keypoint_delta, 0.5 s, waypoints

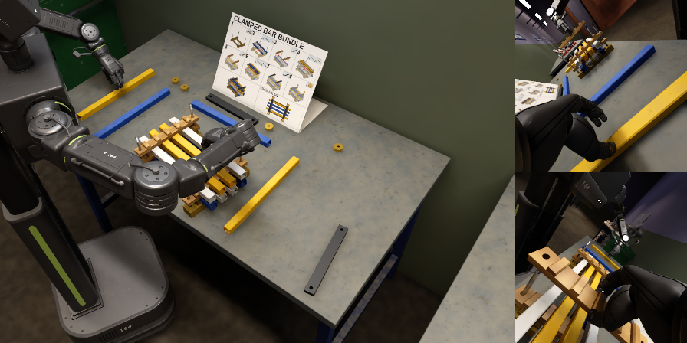R -154 1002 952, -14 98 14, -69 -20 69, 25, tips 13 21 104, 20 58 105, 5 58 105, -8 35 47, -18 35 43. L -576 1128 1449, 1 100 0, -76 0 65, 33, tips 13 -16 105, 20 -62 105, 6 -62 105, -8 -34 55, -18 -33 50. Base. Camera 1190, -2 75 66, 100 2 0

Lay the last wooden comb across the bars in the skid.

R502501497488497515509502494t502520494i499490497m500491497r500500500l500500500 L497501505494500503501502497t500500500i500500500r500500499l500500500 B500500500
